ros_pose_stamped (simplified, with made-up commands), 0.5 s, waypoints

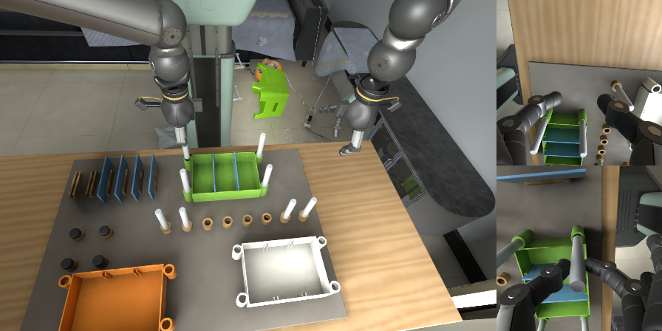R 310 -65 920, -1 -1 -100, -100 0 1, 11, tips 0 -17 145, 23 78 145, 0 12 146, -23 79 145. L 400 339 985, -1 0 -100, 100 0 -1, 38, tips 0 29 145, 23 -103 129, 0 -27 147, -23 -103 129. Base. Camera 778 10 1458, -55 14 -82, 12 99 9
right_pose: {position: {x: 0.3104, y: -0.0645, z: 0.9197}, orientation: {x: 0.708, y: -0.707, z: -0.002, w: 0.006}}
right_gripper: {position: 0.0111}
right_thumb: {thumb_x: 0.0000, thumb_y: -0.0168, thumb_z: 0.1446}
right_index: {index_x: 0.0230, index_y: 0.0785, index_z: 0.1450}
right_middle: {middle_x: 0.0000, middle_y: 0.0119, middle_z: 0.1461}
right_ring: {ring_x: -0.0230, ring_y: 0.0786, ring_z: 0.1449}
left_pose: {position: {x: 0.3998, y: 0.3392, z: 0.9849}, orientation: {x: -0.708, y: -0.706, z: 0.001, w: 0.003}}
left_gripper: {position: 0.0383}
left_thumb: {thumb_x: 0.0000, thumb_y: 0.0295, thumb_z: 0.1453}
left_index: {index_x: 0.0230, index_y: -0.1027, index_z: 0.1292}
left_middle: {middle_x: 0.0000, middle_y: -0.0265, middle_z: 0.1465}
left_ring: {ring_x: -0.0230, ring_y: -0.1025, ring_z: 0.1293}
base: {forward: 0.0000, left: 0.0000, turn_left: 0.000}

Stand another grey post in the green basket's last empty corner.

right_pose: {position: {x: 0.3106, y: -0.0644, z: 0.9032}, orientation: {x: 0.708, y: -0.706, z: -0.002, w: 0.006}}
right_gripper: {position: 0.0000}
right_thumb: {thumb_x: 0.0000, thumb_y: -0.0070, thumb_z: 0.1409}
right_index: {index_x: 0.0230, index_y: 0.0788, index_z: 0.1450}
right_middle: {middle_x: 0.0000, middle_y: -0.0039, middle_z: 0.1393}
right_ring: {ring_x: -0.0230, ring_y: 0.0789, ring_z: 0.1449}
left_pose: {position: {x: 0.4000, y: 0.3394, z: 0.9848}, orientation: {x: -0.708, y: -0.706, z: 0.001, w: 0.003}}
left_thumb: {thumb_x: 0.0000, thumb_y: 0.0293, thumb_z: 0.1449}
left_index: {index_x: 0.0230, index_y: -0.1027, index_z: 0.1294}
left_middle: {middle_x: 0.0000, middle_y: -0.0267, middle_z: 0.1464}
left_ring: {ring_x: -0.0230, ring_y: -0.1020, ring_z: 0.1297}
